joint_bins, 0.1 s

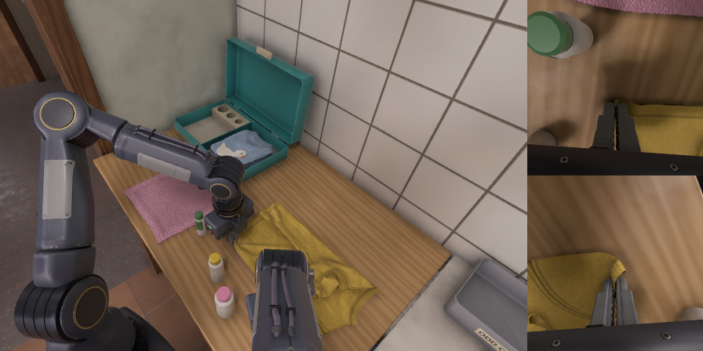R joints -37 26 -4 113 -21 53 -16, 358 -43 22, 2 -1 -100, -89 45 -2, 3. L joints 39 36 65 111 -55 73 -36, 412 184 16, 2 0 -100, 100 6 2, 2. Torso joints 404. Base. Camera 182 -180 670, 47 53 -71, 77 -64 3

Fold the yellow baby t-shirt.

130 127 130 123 130 135 122 8 127 128 128 125 130 131 126 7 128 128 128 128
